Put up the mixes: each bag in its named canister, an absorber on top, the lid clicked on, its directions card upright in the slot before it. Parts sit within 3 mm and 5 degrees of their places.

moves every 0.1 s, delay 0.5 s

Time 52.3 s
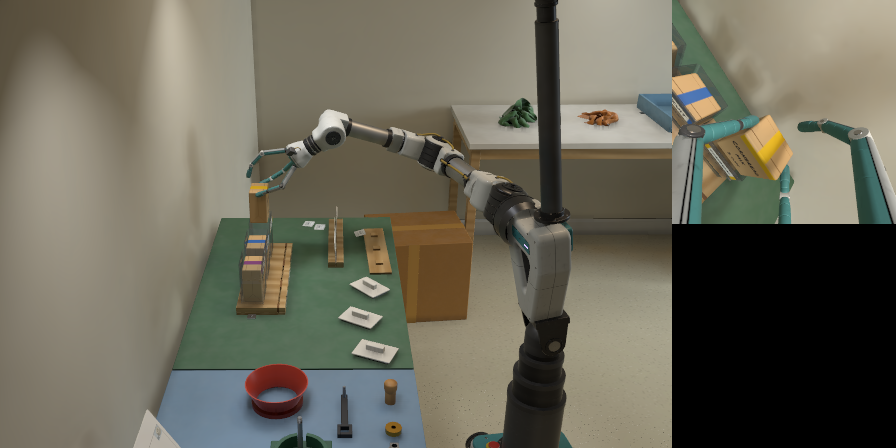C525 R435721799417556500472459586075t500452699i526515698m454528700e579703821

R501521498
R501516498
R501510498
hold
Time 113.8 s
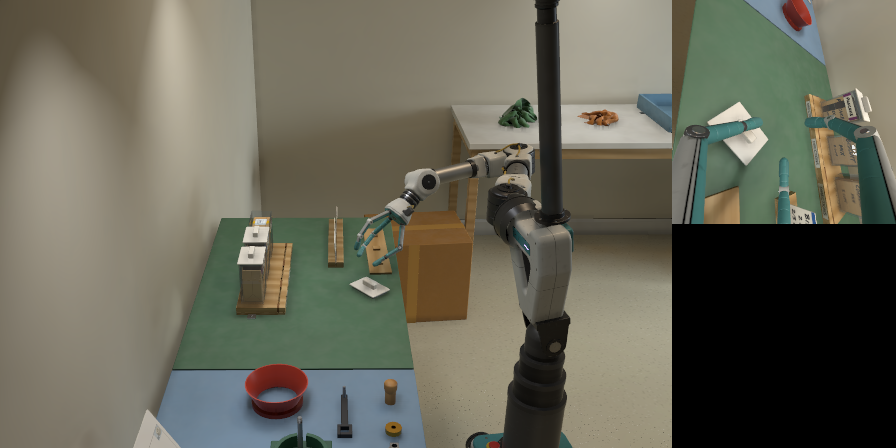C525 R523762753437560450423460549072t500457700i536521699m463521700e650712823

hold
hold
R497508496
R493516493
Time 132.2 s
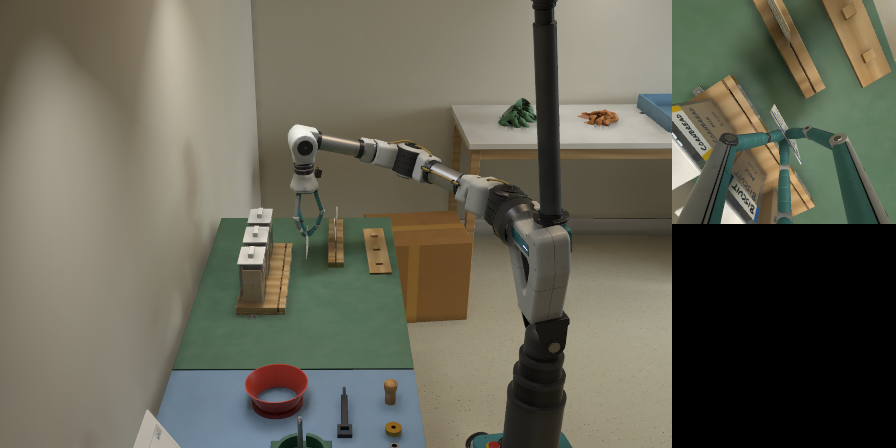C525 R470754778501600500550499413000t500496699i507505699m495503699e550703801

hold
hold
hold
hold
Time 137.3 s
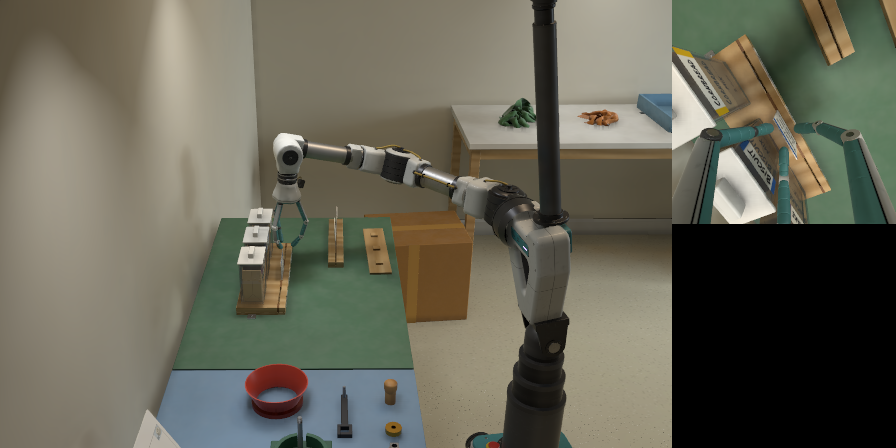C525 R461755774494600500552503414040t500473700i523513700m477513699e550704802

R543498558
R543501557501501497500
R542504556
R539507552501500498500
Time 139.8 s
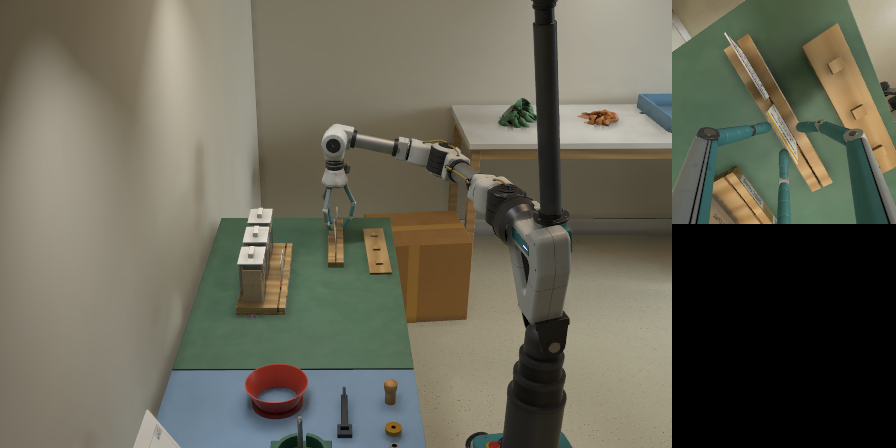C525 R497768826500600500550500413042t500472700i524514700m476514699e585709824

Rt500505500i495497500m504498500
Rt500505500i495497500m504498500
Rt500505500i495497500m504498500
Rt500505500i495497500m504498500
Rt500505500i495497500m504498500
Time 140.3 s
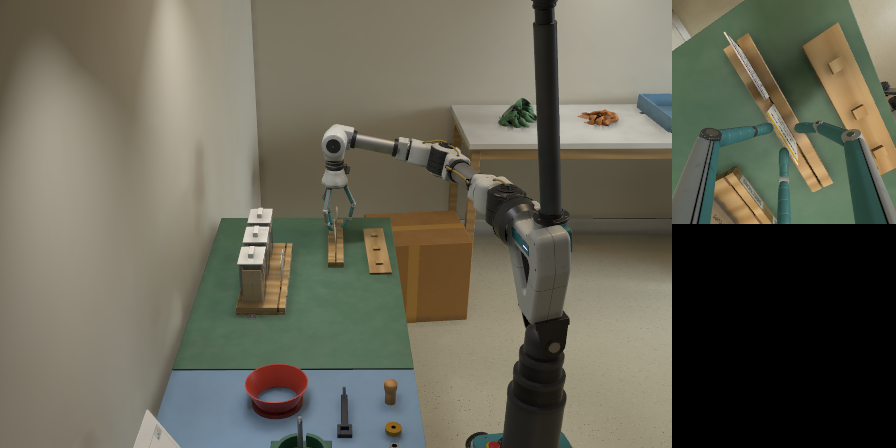C525 R497768826500600500550500413033t500477699i519511700m480512699e585709824

Rt500505500i495497500m504498500
Rt500505500i495497500m504497500
Rt500505500i495497500m504497500
Rt500505500i495497500m504497500
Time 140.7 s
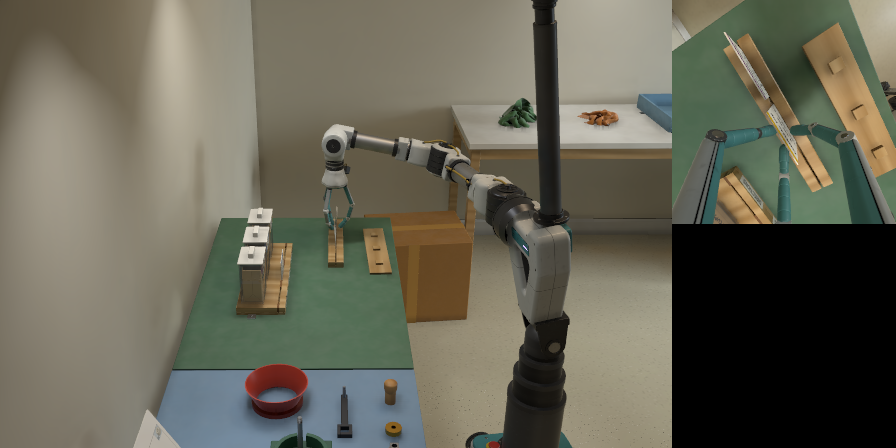C525 R497768826500600500550500413021t500483699i513508700m484509699e585709824

Rt500500499i499500500m504498500
Rt500499500i500500499m504498500
Rm505498500
Rm505498500
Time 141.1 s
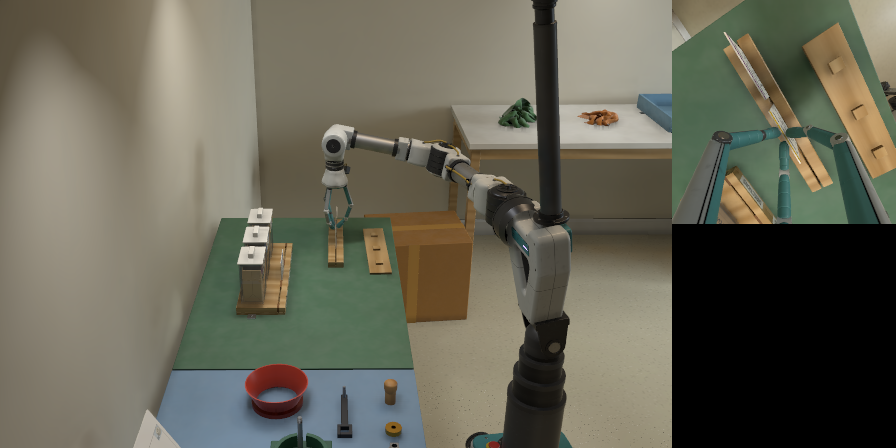C525 R497768826500600500550500413008t500490700i507504700m489506699e585709824

Rt500503499i495497498m504498498
Rt500507497i489494496m508496496
R501494499t500510496i484492494m512494494
R501487499t500510496i484492493m513494494
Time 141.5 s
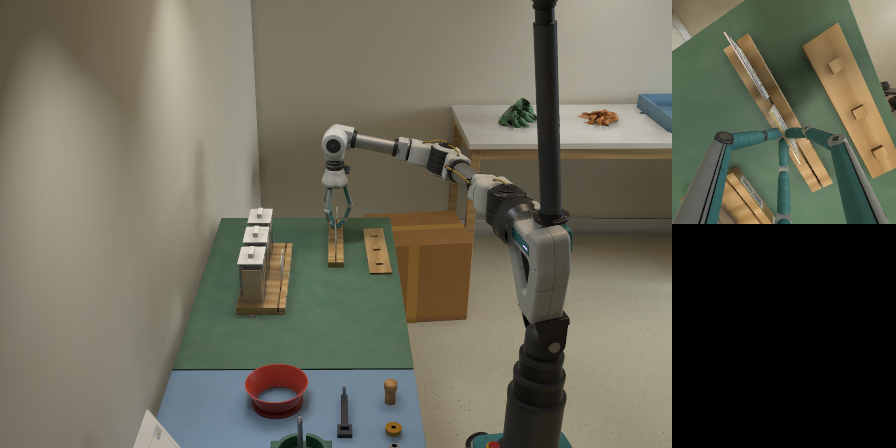C525 R497767826500600500550500413005t500490700i508504700m493504700e585709824

R498477497m513494494e492493498
R492469493
R481466486
R466468477
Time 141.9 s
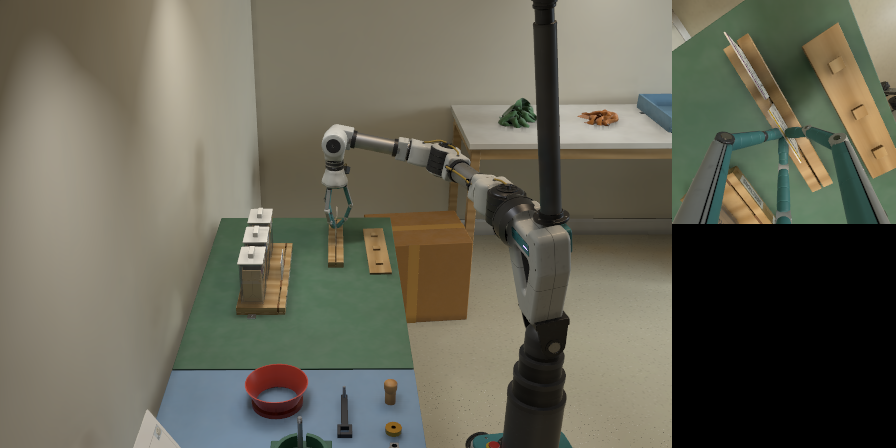C525 R497768826500600500550500413001t500492699i507503700m495502699e585709824

R454475469
R446482464
R444489462
R443495462
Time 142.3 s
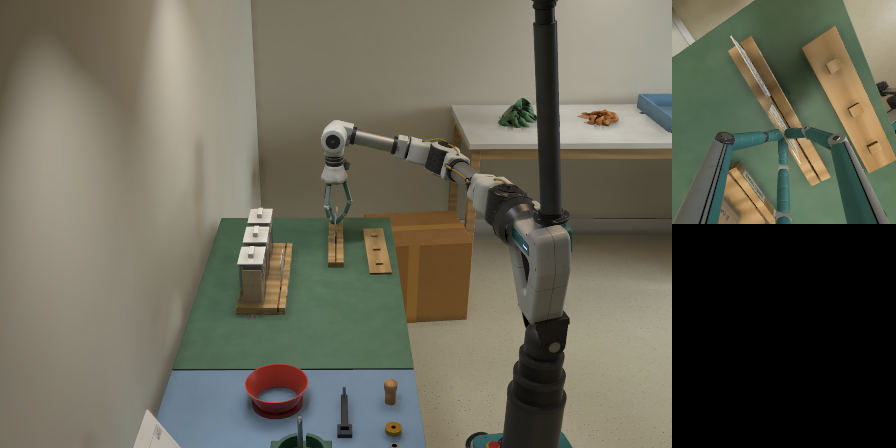C525 R495761825500600500550500413000t500493698i506503699m495501699e582707822

R443502462
R445508464
R453514469
R465518476
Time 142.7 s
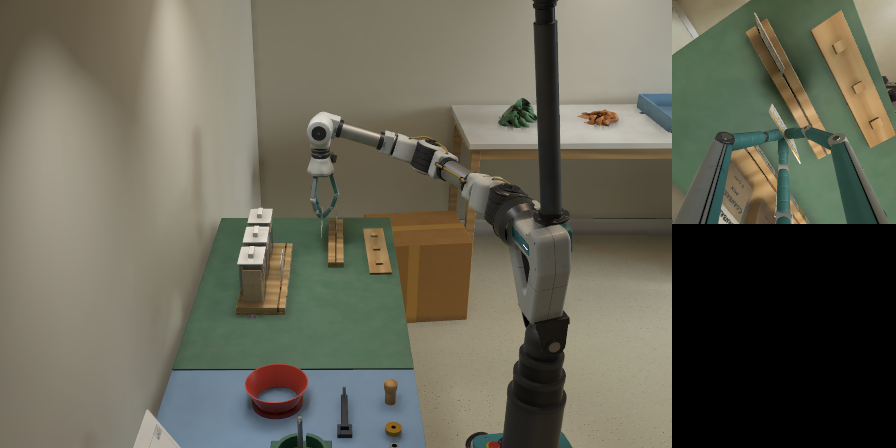C525 R479754815501600499550499414000t500493698i506503699m495501699e566703814

R479517485
R490511492
hold
hold
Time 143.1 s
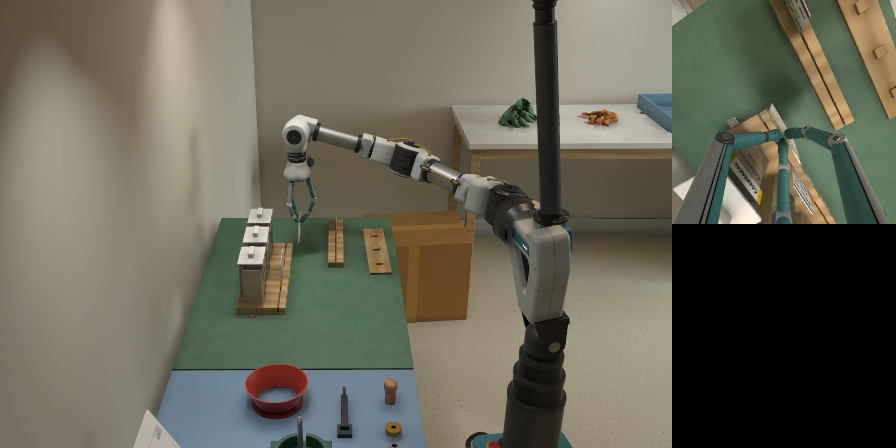C525 R463755805501600499550499414000t500493698i506503699m495501699e549701800

hold
hold
hold
R504500500497500500500
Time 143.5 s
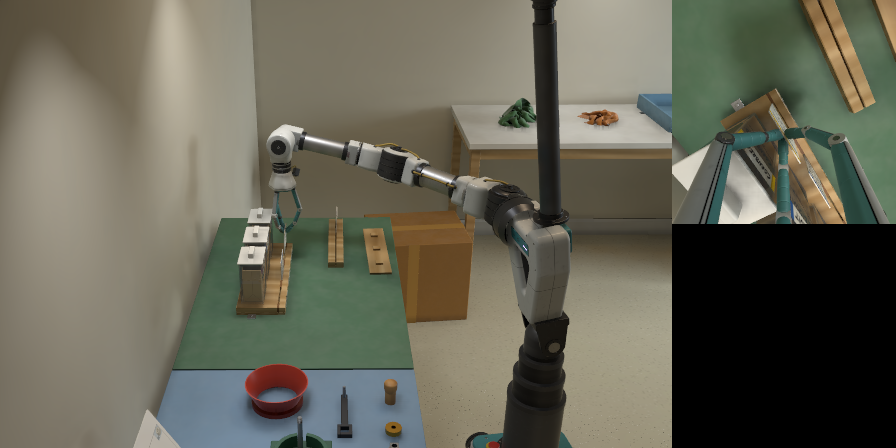C525 R456760800501600500550499413000t500493698i506503699m495501699e544703795

R505502501494500500500
R505504501493500500500
R504506501
R503506500
R503505500
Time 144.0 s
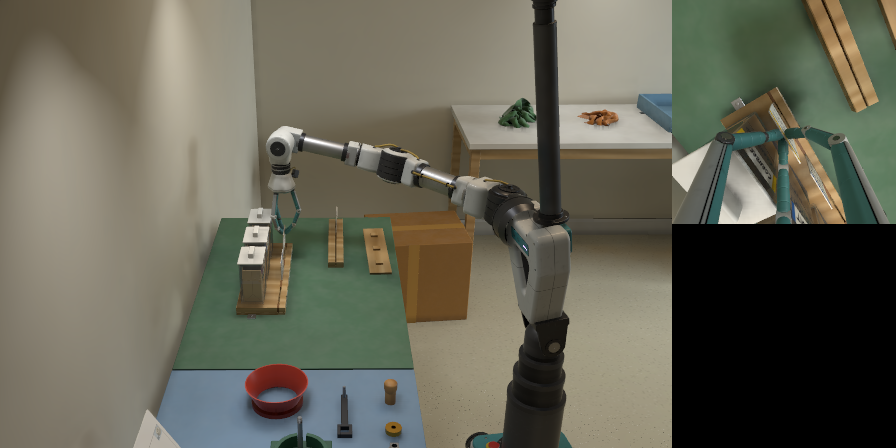C525 R455760800500600499550499414000t500493698i506503699m495501699e544703795

R503504498502500500500
R502503496504500501500
R501505495505500502500
R501506496504500504500
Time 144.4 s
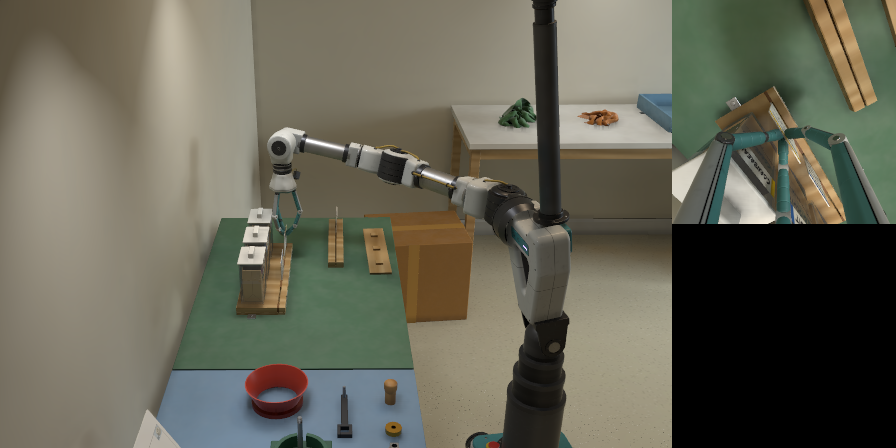C525 R456763800500600493550494414000t500493698i506503699m495501699e545704796

R501507497503500505500
R501508497502500506500
hold
R501502498500500503500
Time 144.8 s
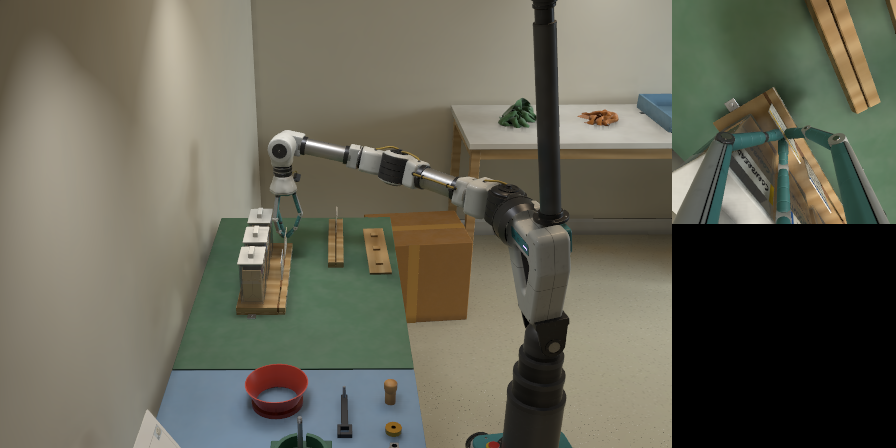C525 R456765800499600497550498414000t500493698i506503699m495501699e546705797

hold
hold
hold
Rt500504498i493496497m507497497
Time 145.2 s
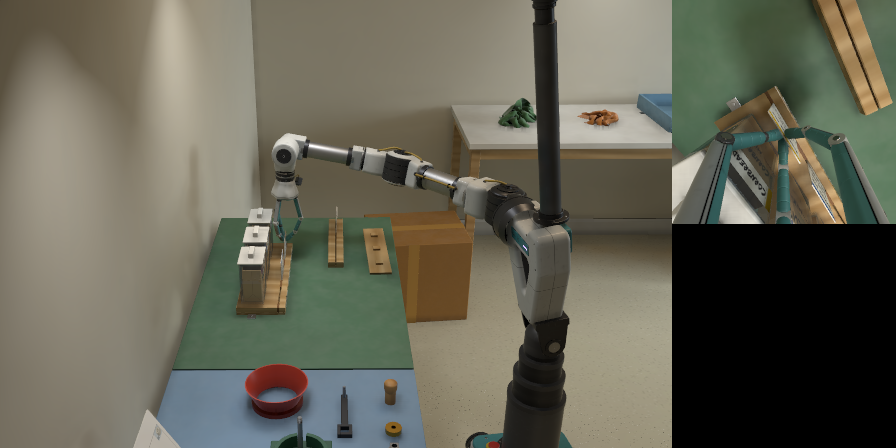C525 R456767799494600499550502414000t500493698i506503699m495501699e549707801

Rt500499500i500500501m500500501
Ri501500500m499500500
Rt500499500i501501500m499501500
Rt500498500i501501499m498501499
Rt500497500i502501500m498502500
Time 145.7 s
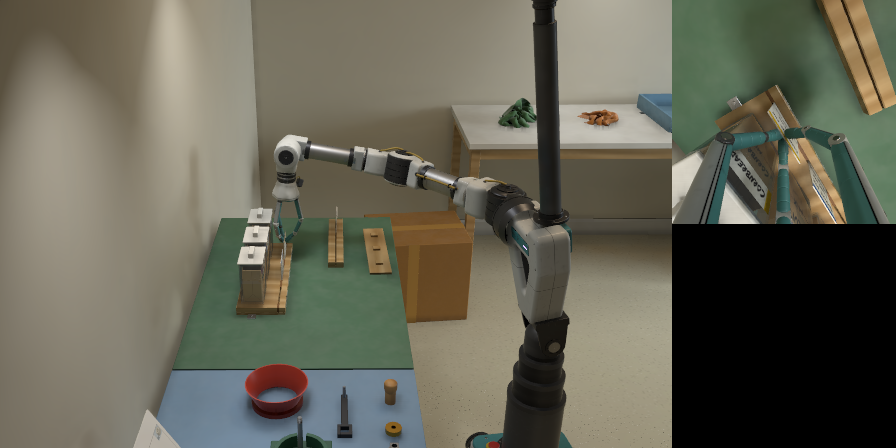C525 R456767799493600499550502414002t500492698i508504700m494502699e550707802

hold
Ri502501500m497502500
R502495499t500500501i501501500m497502501
R502488499t500499501i501501500m497502501
R501481499
R501476499m499501500
R501478498t500499500
hold
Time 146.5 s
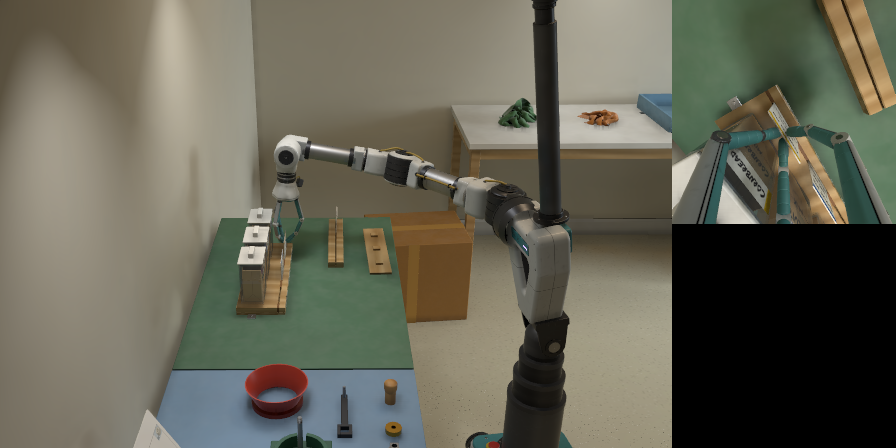C525 R456767799493600499550502414009t500489698i510505700m491504699e550707802

hold
R502496499
hold
hold
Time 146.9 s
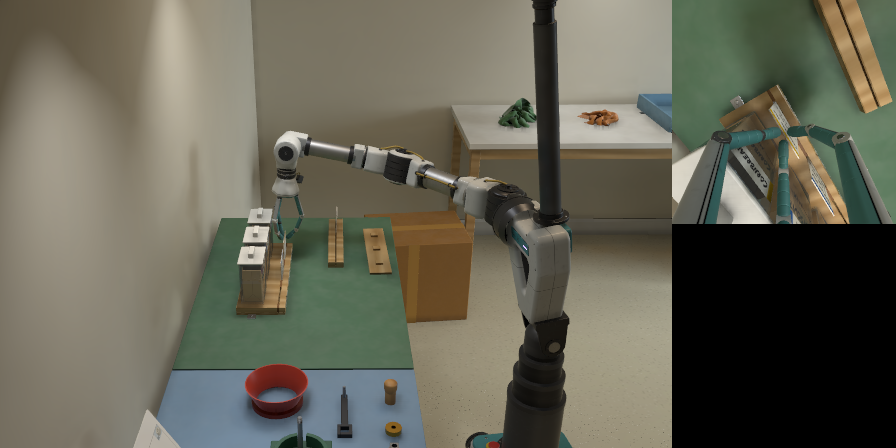C525 R455762799493600499550502414012t500488699i511506700m489506700e549705801

hold
R505493504t500497500i502502500m498502500
R510488510t500492500i507505500m493505500
R520483522501500499500t500487500i512507500m489507500
